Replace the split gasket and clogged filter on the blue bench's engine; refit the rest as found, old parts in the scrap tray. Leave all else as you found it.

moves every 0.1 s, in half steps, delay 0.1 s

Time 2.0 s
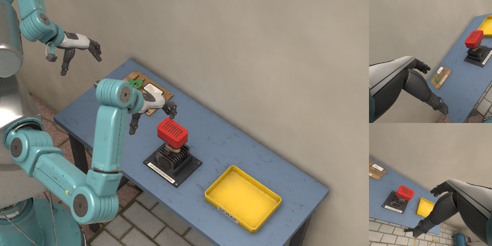C552 R475828511500600500584500554096t515488623i521606624m504606625e441829447 L419839576500600500416500446096t515512623i521394624m504394625e372791631

hold
B500498501
B500492503
B501483505
B501474508
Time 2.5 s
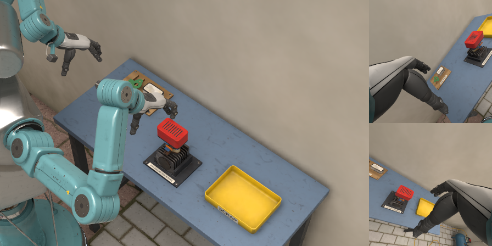C552 R476827510501600500584500554096t515488623i521606624m504606625e444829445 L421839574500600500416500446096t515512623i521394624m504394625e373791628

B501466511
B501459513
B502453515
B502447517
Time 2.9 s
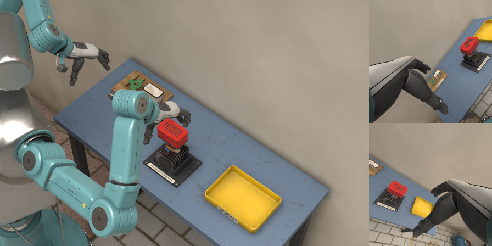C552 R486828502500600500582500557096t515488623i521606624m504606625e454829438 L428839564500600500418500443096t515512623i521394624m504394625e378791619

B502442518
B503438519
B503435521
B503433522
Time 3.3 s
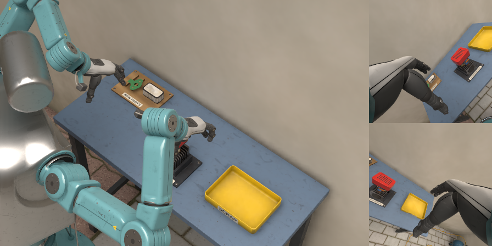C552 R506828487500600500578500562096t515488623i521606624m504606625e480829420 L444839545500600500422500438096t515512623i521394624m504394625e391791595

B503432522
B503432522
B503432522
B503434521
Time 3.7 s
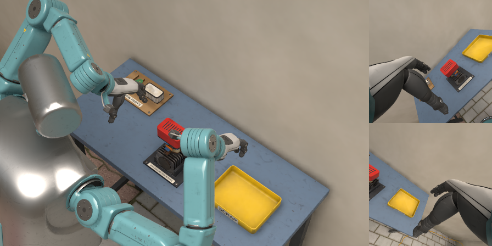C552 R527828474500600500574500568096t515488623i521606624m504606625e506829405 L461839528500600500426500432096t515512623i521394624m504394625e405791573

B503438520
B503442519
B502446517
B502452515
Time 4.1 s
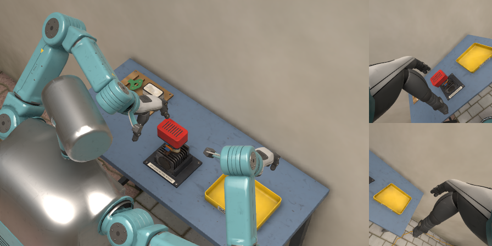C552 R546828463500600500570500572096t515488623i521606624m504606625e529829393 L478839513500600500430500428096t515512623i521394624m504394625e418791556

B501458513
B501465511
B501473509
B501481506
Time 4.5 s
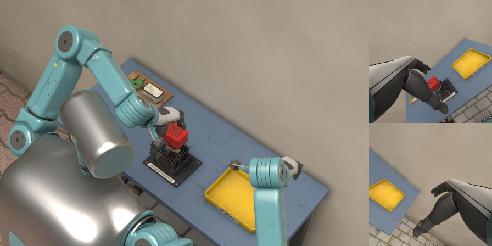C552 R557828458500600500567500574096t515488623i521606624m504606625e541829388 L487839505500600500433500426096t515512623i521394624m504394625e425791547

B500490503
hold
hold
hold
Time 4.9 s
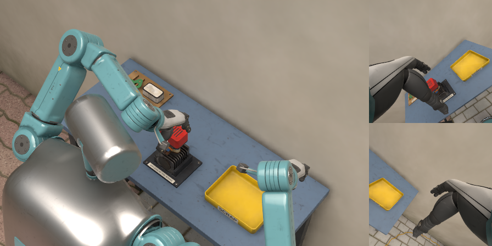C552 R560828457500600500567500575096t515488623i521606624m504606625e545829386 L489839504500600500433500425096t515512623i521394624m504394625e428791544

hold
hold
hold
hold
R501504502e504508507 L500504500e509512506
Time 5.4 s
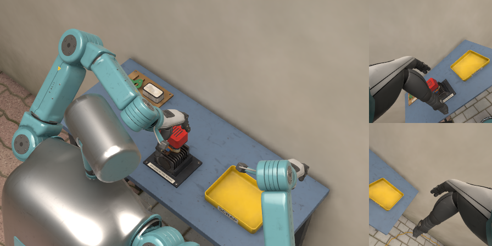C552 R560828457500600500567500575096t515488623i521606624m504606625e545829386 L489839504500600500433500425096t515512623i521394624m504394625e428791544

R501514502e517530522 L501514502e531546520
R502526503e528552534 L502526503e548574528
R504528502e531558542 L504528502e550576524
R499514498e526542538 L499514498e539556512
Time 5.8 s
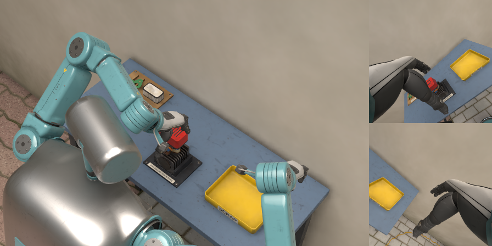C552 R560831457500600500567500575096t515488623i521606624m504606625e548835389 L489842504500600500433500425096t515512623i521394624m504394625e434799547

Re513520523 Le522528504
hold
L500500500
hold
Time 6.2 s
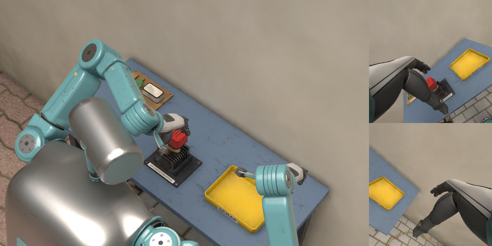C552 R560832457500600501567499574096t515488623i521606624m504606625e552841394 L489843504500600500433500425096t515512623i521394624m504394625e439807549

hold
hold
R496500505502500503500
R490502514507500507500
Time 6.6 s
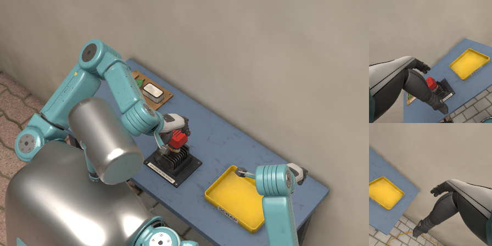C552 R559832457500600501567500575096t515488623i521606624m504606625e552841395 L489844504500600500433500425096t515512623i521394624m504394625e439807549

R487504523511502512500
R480506531513502515500
R474506537516502520500
R467506544519504528500e501502497
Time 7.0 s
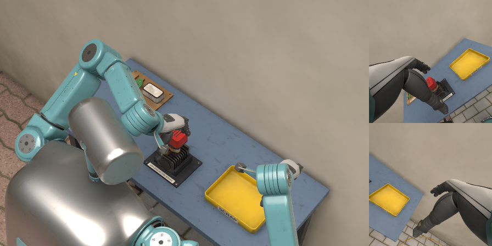C552 R556833462491599509568500574096t515488623i521606624m504606625e552841395 L489844504500600500433500425096t515512623i521394624m504394625e439807549

R459506550521504534500e499500496
R452504554524506542500e502504496
R446502556525508551500e501506497
R440496558523510559500e501506497
